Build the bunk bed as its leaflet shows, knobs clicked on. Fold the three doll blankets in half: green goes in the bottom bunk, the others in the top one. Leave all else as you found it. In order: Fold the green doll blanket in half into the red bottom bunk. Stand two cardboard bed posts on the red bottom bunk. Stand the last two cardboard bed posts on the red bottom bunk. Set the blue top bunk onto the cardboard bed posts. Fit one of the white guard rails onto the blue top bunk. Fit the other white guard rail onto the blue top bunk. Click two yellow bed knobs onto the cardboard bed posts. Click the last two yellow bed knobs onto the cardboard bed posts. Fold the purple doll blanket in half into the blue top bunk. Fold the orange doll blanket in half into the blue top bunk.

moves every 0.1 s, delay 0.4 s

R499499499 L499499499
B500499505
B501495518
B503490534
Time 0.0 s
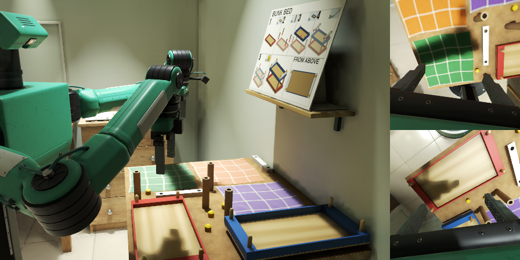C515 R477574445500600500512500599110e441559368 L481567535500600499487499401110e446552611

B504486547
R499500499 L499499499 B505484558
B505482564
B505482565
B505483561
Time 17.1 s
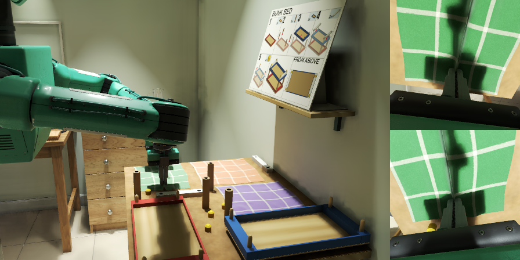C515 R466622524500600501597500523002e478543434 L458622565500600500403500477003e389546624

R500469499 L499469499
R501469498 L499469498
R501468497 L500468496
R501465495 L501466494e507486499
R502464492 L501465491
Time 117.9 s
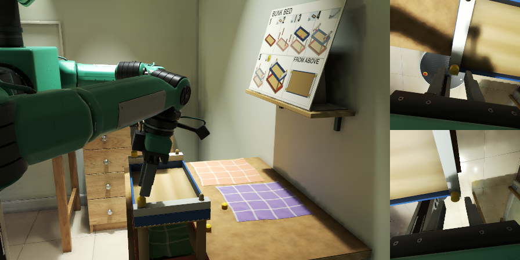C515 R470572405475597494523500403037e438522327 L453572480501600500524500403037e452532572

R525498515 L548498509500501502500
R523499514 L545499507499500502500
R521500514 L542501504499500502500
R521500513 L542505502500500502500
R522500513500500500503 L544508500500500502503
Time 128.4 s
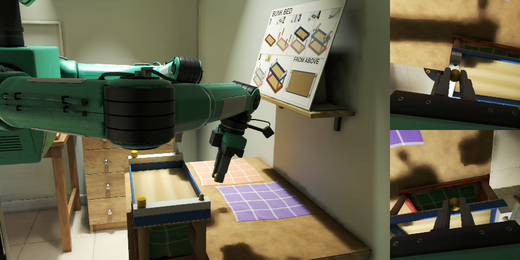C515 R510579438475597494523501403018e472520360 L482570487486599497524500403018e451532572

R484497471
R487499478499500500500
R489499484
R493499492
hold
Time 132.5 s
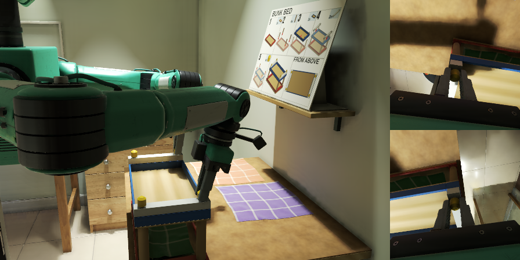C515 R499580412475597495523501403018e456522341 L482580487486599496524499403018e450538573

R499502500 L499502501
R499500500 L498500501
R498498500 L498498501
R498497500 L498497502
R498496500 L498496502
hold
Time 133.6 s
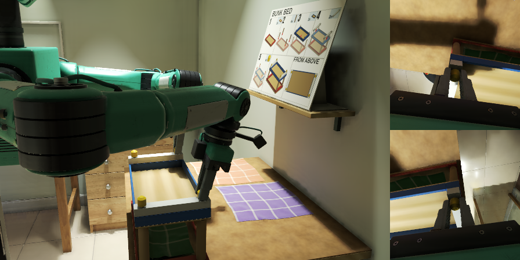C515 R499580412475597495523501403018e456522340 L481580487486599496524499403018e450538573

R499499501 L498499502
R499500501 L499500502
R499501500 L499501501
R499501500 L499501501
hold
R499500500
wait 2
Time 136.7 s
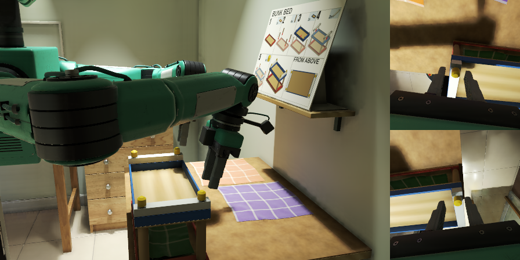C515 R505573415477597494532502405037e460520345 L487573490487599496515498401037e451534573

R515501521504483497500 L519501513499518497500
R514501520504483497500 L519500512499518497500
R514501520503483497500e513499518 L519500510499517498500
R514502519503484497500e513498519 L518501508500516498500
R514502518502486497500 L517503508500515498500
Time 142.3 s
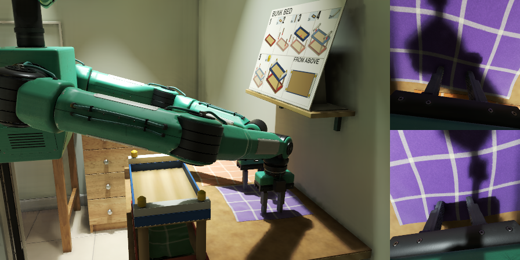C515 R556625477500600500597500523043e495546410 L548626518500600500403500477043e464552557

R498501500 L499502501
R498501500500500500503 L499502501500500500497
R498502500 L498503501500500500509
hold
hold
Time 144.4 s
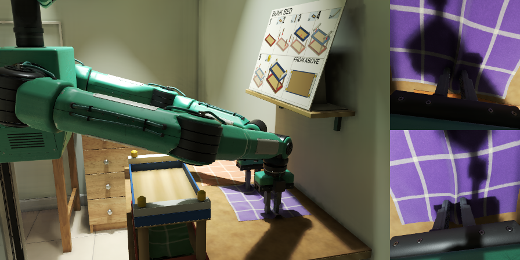C515 R556625478500600500597500523014e495546411 L548626518500600500403500477015e464553556

hold
R499502500500500501495 L498503501500500500495
hold
hold
L498502501
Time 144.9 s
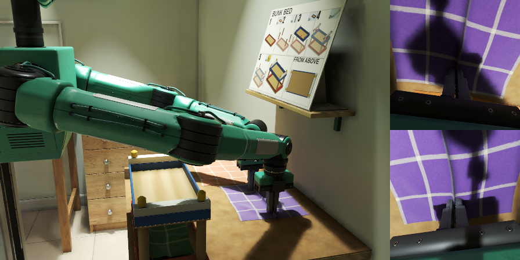C515 R556625478501600500597500523004e495546411 L548626518501600499403500477003e464553556

R499503499
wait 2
R497498499500500497500 L497497500501500498500
R495492499500500494500 L494491500502500495500
R492483499501500493500 L491483499502500493500
R489475498502500492500 L489476499502500493500
R487471498 L487471498501500495500
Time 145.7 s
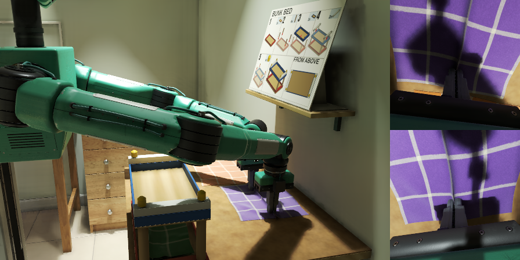C515 R556625477501600500597498523002e495546409 L548626518502600500403502477002e464553558

R488470497500500498500 L486470497
R488469497 L487469497
R488468497500501501500 L487469496e502485506
R487468496 L487469495500499501500e502482505
R488468495500500501500 L487469494
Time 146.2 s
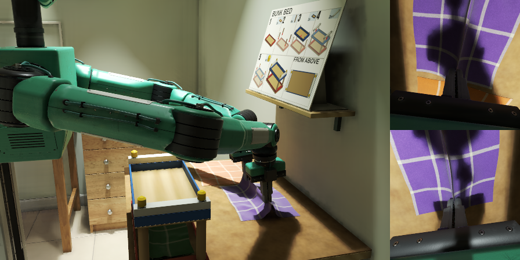C515 R551613476512599502596488523002e494539398 L542613517512599503403512477002e462548572

R488470494 L487470494500500502500
R487470493499500502500 L487470493
R488470490499500503500 L488470489499500502500
R489470487 L488471487499500503500
R489470485499500502500 L488471484500500503500
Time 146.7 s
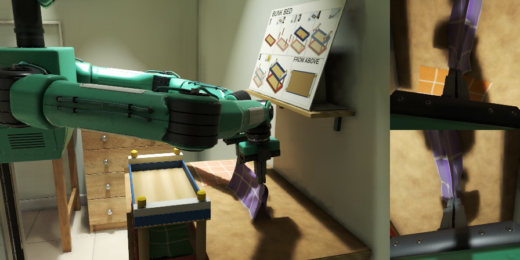C515 R545596473511599502597489523002e493530390 L535596514510599503403510477002e462539576

R488471483499500503500 L488471482500500503500
R488472482499500504500 L488472481499500503500
R488474481499500504500e493487487 L488473480499500503500e504487485
R487475481499500503500 L487476481499500503500e505486485
R485477480499500503500 L486478480499500503500
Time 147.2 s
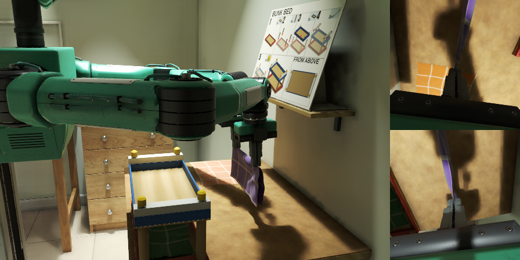C515 R539580465507600501597493523002e490523383 L529580505505600502403505477002e464532573

R485479479499500504500 L485480479499500503500
R484480478499500504500 L484480477499500503500
R483481475499500504500 L482481475499499504500
R481481473499500504500 L481482473499500504500
R479482473499500504500 L480482472499500504500
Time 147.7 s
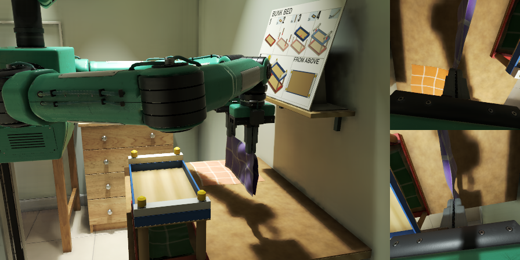C515 R532567454500600500597500523002e485517373 L523567494499600501403499477002e466525566

R478484475499500504500 L479484474499500504500e502486481
R477487479499500505500 L477488479499500504500e500483489
R475490484498500505500 L475491484499500504500e499490495
R472494489498500504500 L472494489498500504500
R469496493499500504500 L469497492499500504500
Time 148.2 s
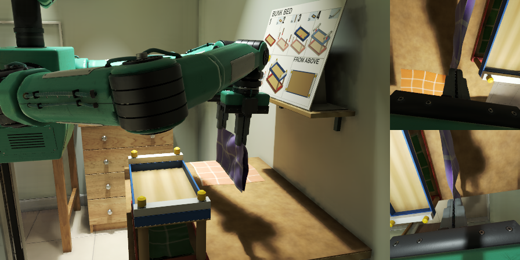C515 R522557439493600498597507523002e477515361 L513557478492600499403492477002e467520556

R468497494499500503500 L467498494499500503500e500500503
R466498493499500503500 L466498493499500503500e498490506
R464498493499500504500 L465498493499500504500e498490505
R464498493500500504500 L464498493499500504500
R465498494500501503500e486499488 L465498494499500503500
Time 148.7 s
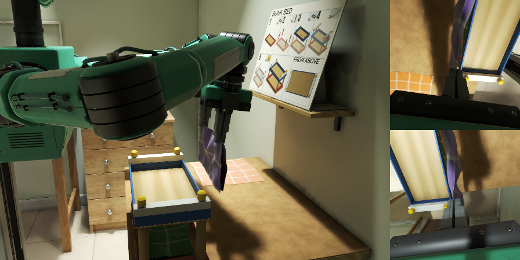C515 R507555432486599496596514523002e470515353 L497555471486599497404485477002e467517556

R466499494499501503500 L465499494499500503500
R466500494499500503500 L465500493499500503500
R466500494500500503500 L466501493500500503500
R466502494500500503500 L466502493500500503500
R466503494499500503500 L466503493499500503500e501504497
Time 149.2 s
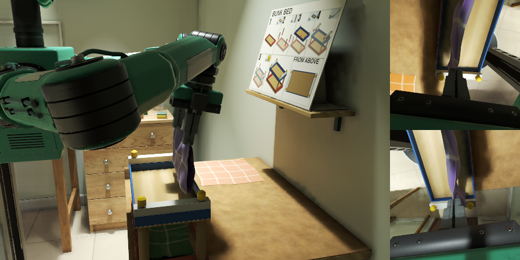C515 R488554427481598495595520522002e462515345 L478554467480598496405480477002e467515558

R469503494 L469504495e501503498
R473504496 L473504496e501504496
R479504497500500502500 L479504496499500501500e500503497
R485502497 L485502497500500502500e500502498
R492499499 L492500500
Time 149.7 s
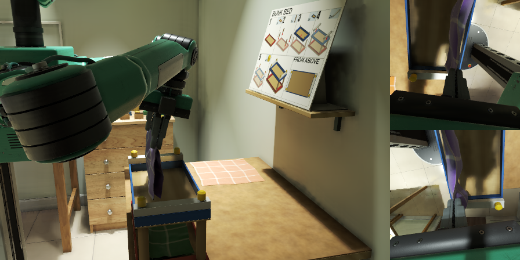C515 R470556423477597494595524522002e454517339 L461556463476597495406476477002e467517557

hold
hold
hold
hold
hold
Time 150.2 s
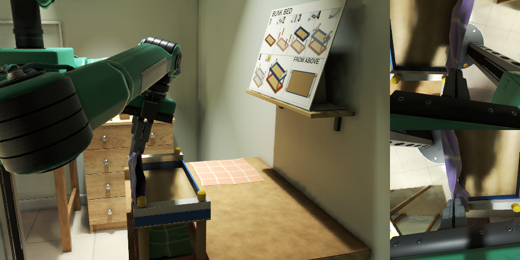C515 R463557421475597494594526522002e451519337 L454557461474597495406474477002e467518556

hold
hold
hold
hold
hold
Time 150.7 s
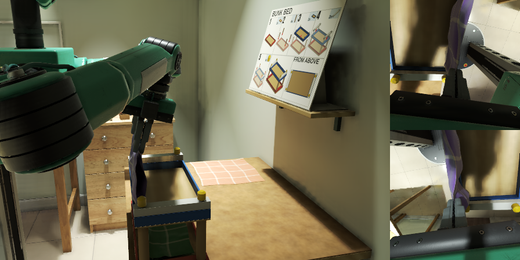C515 R463557421475597494594526522002e451519337 L454558461474597495406474477002e467518556

hold
hold
hold
hold
hold
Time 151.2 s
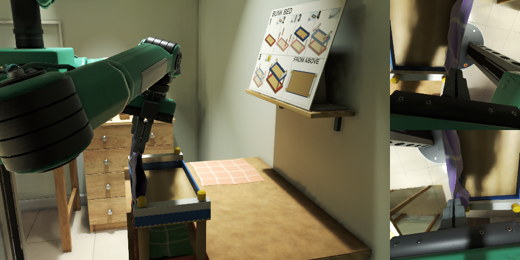C515 R463557421475597494594526522002e451519337 L454558461474597495406474477002e467518556

R499502501 L499502500
R500505501 L500505501499500500500
R501507501 L501507502
R502509501500499500500e501500501 L501509502
R503511501e501499501 L502512502499500499500
R504513502 L503513502
R505513502 L504512502
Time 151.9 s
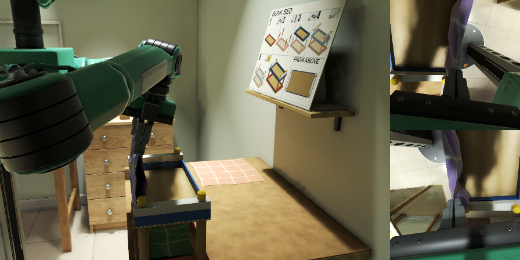C515 R464559421475597494594526522002e451520337 L454559461474597494406474478002e467519557

R506512502 L506512502
R506511502500500500500 L507512503500500501500
R506511503500500501500 L507511503
R507511503 L507511503500500501500
R507511502499500501500 L507511503
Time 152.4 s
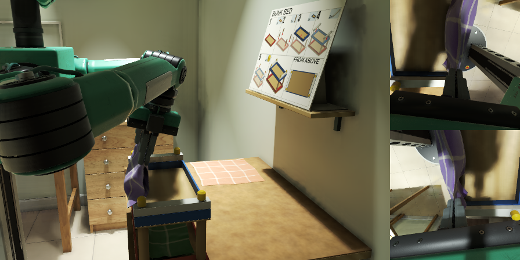C515 R467566422475597494594526523002e452521337 L457566462475597494406474478002e467523558

R507510502 L507511502499500501500
R508510503 L507510502
R508510503500500501500 L507510503500500501500
R508510503 L508511503500500501500
R508510503500500501500 L509511503
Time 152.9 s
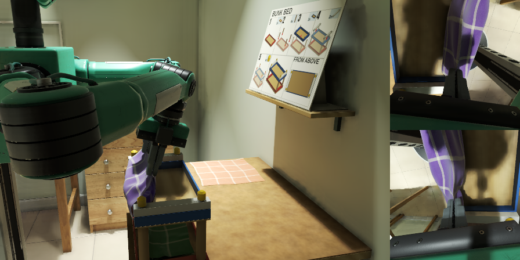C515 R471573423473596493593528523002e455522339 L462573463473596493406472478002e467528559

R508510503500500501500 L508510503500500501500
R509509503 L508509503
R509509503499500501500 L509509503499500501500
R509509503 L509509503499500501500
R509509503500500502500 L510509504500500502500
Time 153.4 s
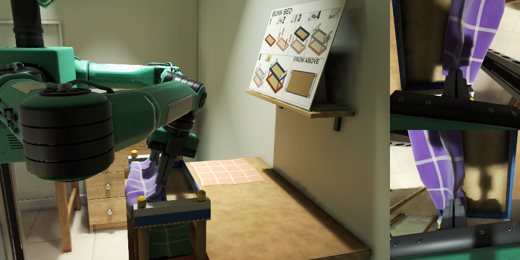C515 R476579424471595493593530522002e458524342 L467579464471596493407471478002e467532560

R509508503500500502500 L510508503500500502500
R510508503 L509508503
R510507503499500501500 L510508504499500501500
R510507503 L510507504
R510506504 L510506503
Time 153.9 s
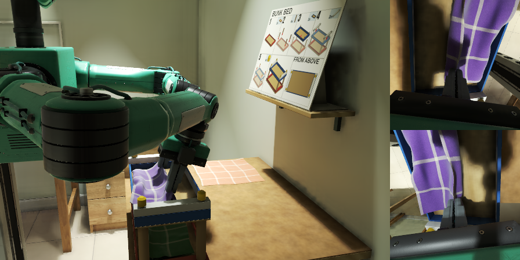C515 R482585426468594493592533522002e463526345 L473585466468595492408467478002e466536560

R509504503 L509504503
R507503502 L507503502
R505501502e504498503 L504503502
R502500502e503496502 L502501501
Re502499502 L500499501
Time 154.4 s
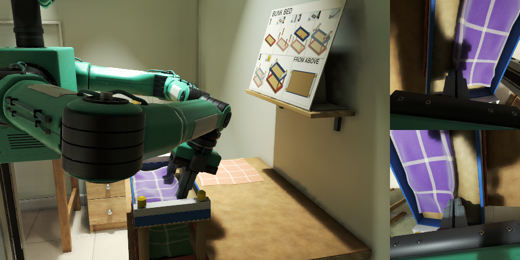C515 R488589427467594492591534522002e466527349 L479589467467594491409466478002e466539560

hold
hold
hold
hold
R499499500500500500514 L499499501500500500514
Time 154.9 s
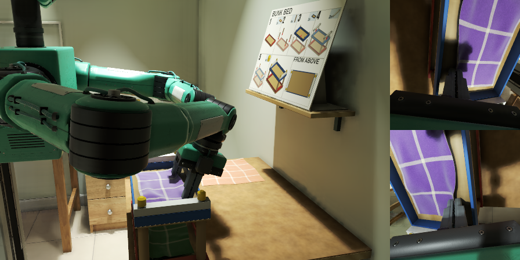C515 R491590428467594492591534522002e467527350 L481590468467594491408466478002e466539560

R499499500500500500508 L499499501500500500508
hold
R499499501500500500505 L499499502501500500503
R499498501
R500497501 L500497501
R502493501 L502493501e501493498
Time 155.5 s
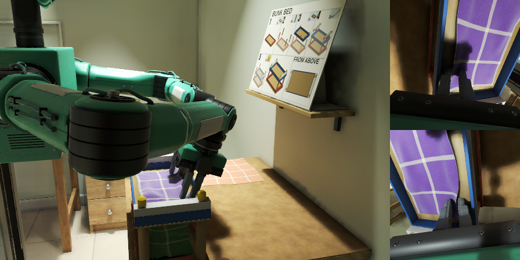C515 R491590428467594492591534522010e467527349 L481590468467594492408466478010e466539560

R503488502500500500503 L503488502500500500503
R504485502 L504486502
R505485502500500499503 L504485502500500499503
R504485502 L504485502
R503485502501500498500 L503486502500500498500
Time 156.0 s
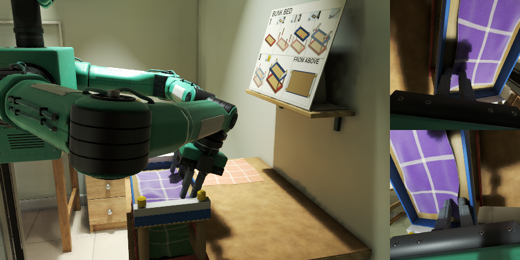C515 R492588428467594492591534522018e468526350 L482588468467594492409466478018e467536559

R503488502 L502488501500500498500
R501491501500500498500 L501490501501500498500
R500495501
L499498501
hold
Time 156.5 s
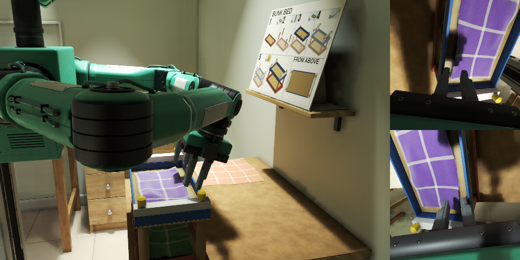C515 R494580429469595493592532522021e468524350 L485581469469595493408468478021e467532559

hold
hold
R506494504501501498503 L506495505500500498503
R514489508501501495506 L514490511500500495506
R522485513501500492500 L522485517501500492500
R527482518502500490503 L527482523502500490503
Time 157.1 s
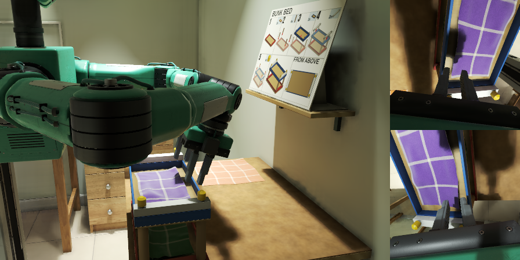C515 R495579429470595493592531522021e468523350 L485579469470595493407469478021e467531559

R529485522502500491500 L527485528502500491500e497482515
R527490526502500492500 L525491531501500492500
R524497531501500494500 L523497535501500494500
R520501535501500495504 L519501539501500496503
R518503539501500495500e522499532 L516503544501500496500
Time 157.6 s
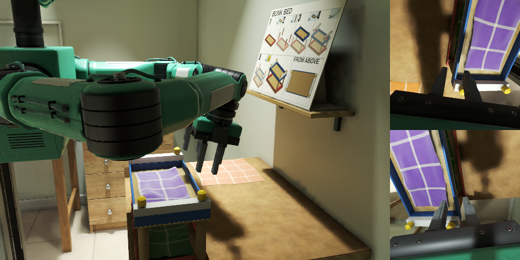C515 R506572435482598496596518522030e473520356 L496572477482598495404482477030e466523565

R515505542501500496500e522499535 L513505546501500496500
R513506546501500496500e522500539 L512506549501500496500
R511507548501500497503 L511508550501500497504
R510509551501500497500 L509510552501500498500e485504531
R509510552501500497500 L508511552501500498500e483502531
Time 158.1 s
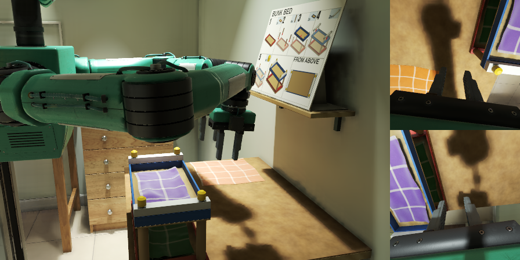C515 R518572454492600498597509522034e485519373 L508573499492600497403491477033e461523581

R508511552501500497500 L507512552500500498500
R507513551500500497503 L506512550500500498503
R506513550 L506513549501500498500
R505515548501500498500 L505515547
R505515545 L505515543e486506517
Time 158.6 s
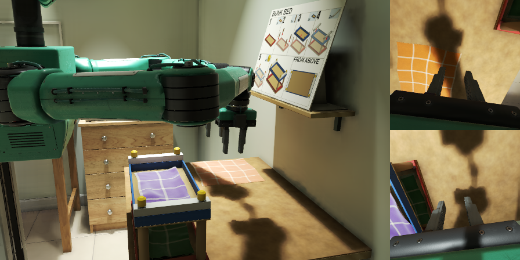C515 R525578482497600499597503523037e495521397 L513578527497600499403497477037e451525599

R505516541 L505515539500500499500e488505514
R505518537 L506517535
R504520533500500499503 L506520531501500499503
R504525530 L506524527
R504530529 L505530525
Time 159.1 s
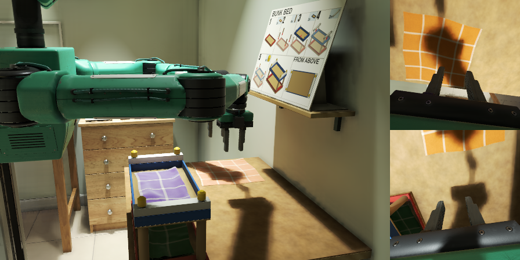C515 R528586509499600500597501522040e498526423 L517586554499600499403499477040e442529611

R503536527 L504536523500500500500
R503540525 L504539521e499518498
R502540521 L504539519e501517496
R501537517 L503535515e502516495
R500530512 L501528509
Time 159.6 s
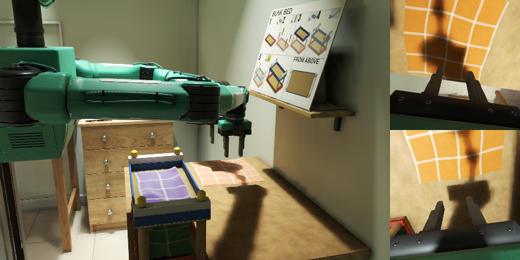C515 R530600528500600499597500522043e495535444 L520601570500600499403500477043e438537614

R500520508 L501519506
R500509503 L500509503
hold
hold
R499499499
